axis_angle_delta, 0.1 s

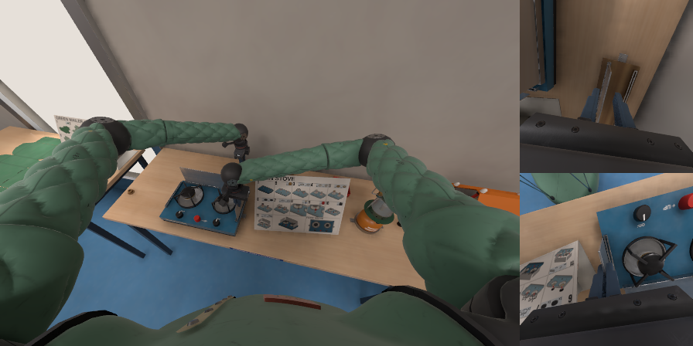R 569 67 160, -1 0 -100, 28 96 -1, 2. L 861 47 135, 1 0 -100, 96 -28 1, 26. Base. Head -4 49. Camera 146 -5 859, 65 -5 -76, -7 -100 0

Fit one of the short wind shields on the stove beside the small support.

right position: 0.0 0.0 0.1; rotation: -0.24 -0.97 -0.08 0.1; gripper: 0.0
left position: 0.0 0.0 -0.2; rotation: 0.90 0.43 -0.06 0.1
